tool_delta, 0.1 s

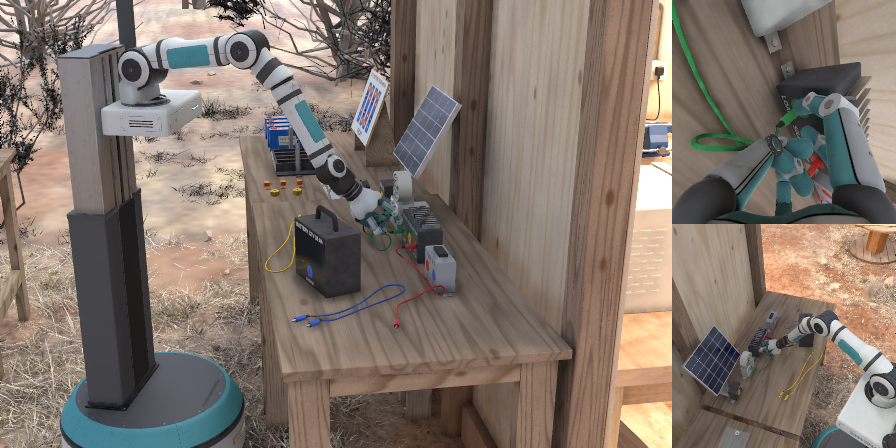R 151 848 2352, 68 73 8, 33 -21 -92, 44, tips 0 32 90, 31 -10 147, 18 25 148, -16 22 108, 18 6 106. Base. Camera 897, 0 33 94, 100 1 0

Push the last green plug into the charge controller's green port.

R506503493503493499500t500496510i502500500m502503498r500500500l505502485
